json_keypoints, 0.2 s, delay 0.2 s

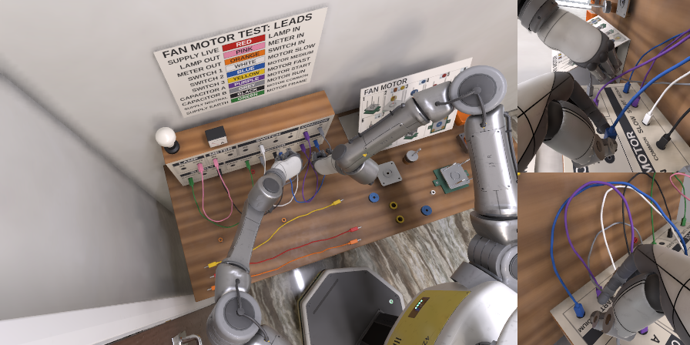R 593 -311 131, 46 -67 -59, 46 74 -49, 3, tips 16 37 133, 17 66 134, 7 47 78, -11 44 70. L 687 -185 184, 63 -40 -67, 53 85 0, 1, tips 16 -38 134, 18 -61 136, 7 -49 68, -11 -47 60. Base. Camera 480 174 1187, 22 -25 -94, -77 -64 -1
{"right": {"points": [538.2, -231.2, 201.8, 588.1, -319.7, 136.9, 598.4, -302.9, 125.8], "thumb": [16.4, 37.4, 133.5], "index": [17.2, 65.6, 134.3], "middle": [6.6, 46.9, 77.9], "ring": [-10.7, 43.7, 69.6]}, "left": {"points": [611.8, -137.4, 264.3, 692.5, -176.2, 183.8, 681.3, -194.0, 183.8], "thumb": [16.4, -37.6, 133.9], "index": [17.6, -61.1, 136.3], "middle": [6.8, -48.6, 67.5], "ring": [-10.8, -47.1, 60.0]}, "base": [0.0, 0.0, 0.000]}

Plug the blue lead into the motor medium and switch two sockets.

{"right": {"points": [500.6, -235.5, 274.9, 549.7, -324.6, 210.2, 560.2, -307.6, 198.9], "thumb": [15.8, 37.3, 133.9], "index": [16.5, 65.9, 134.8], "middle": [6.7, 47.0, 73.6], "ring": [-10.7, 44.7, 64.8]}, "left": {"points": [630.2, -151.0, 254.9, 710.5, -190.1, 174.2, 699.9, -207.0, 174.2], "thumb": [22.5, -51.6, 129.9], "index": [19.9, -44.9, 130.6], "middle": [6.7, -47.8, 67.8], "ring": [-10.8, -46.4, 60.1]}, "base": [0.1, 0.0, 0.000]}
